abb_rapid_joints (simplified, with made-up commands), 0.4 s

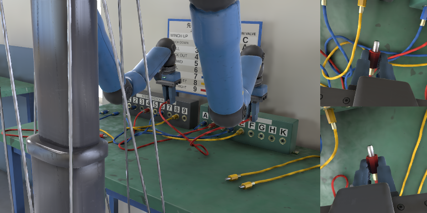R joints -13 27 91 -2 -109 12, 601 -105 150, 17 0 -99, 0 -100 0, 16. L joints 5 25 94 1 -109 -4, 604 256 153, 18 0 -98, 0 -100 0, 17. Torso joints 747. Base. Camera -566 -588 495, 77 59 -25, 61 -79 2
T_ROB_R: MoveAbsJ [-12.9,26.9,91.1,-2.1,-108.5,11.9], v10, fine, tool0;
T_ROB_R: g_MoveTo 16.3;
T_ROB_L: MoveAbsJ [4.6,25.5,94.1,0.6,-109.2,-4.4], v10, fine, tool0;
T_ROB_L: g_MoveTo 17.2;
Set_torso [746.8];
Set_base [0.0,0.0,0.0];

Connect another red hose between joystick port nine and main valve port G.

T_ROB_R: MoveAbsJ [-12.9,26.6,91.8,-2.2,-108.8,11.9], v50, fine, tool0;
T_ROB_R: g_MoveTo 0.2;
T_ROB_L: MoveAbsJ [4.6,25.2,94.8,0.6,-109.5,-4.5], v50, fine, tool0;
T_ROB_L: g_MoveTo 0.0;
Set_base [17.1,3.5,-0.1];
